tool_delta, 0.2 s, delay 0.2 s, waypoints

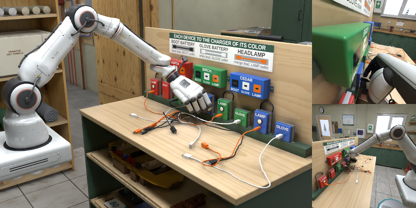R 202 522 1553, 41 88 23, 53 -3 -85, 5, tips 24 48 155, 25 86 157, 9 63 103, -14 56 92, -30 55 84. Base. Camera 570, -1 30 95, 100 2 0

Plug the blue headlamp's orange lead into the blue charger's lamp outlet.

R492500486500499501499t500500500i500499499m500499502r500500501l500500500
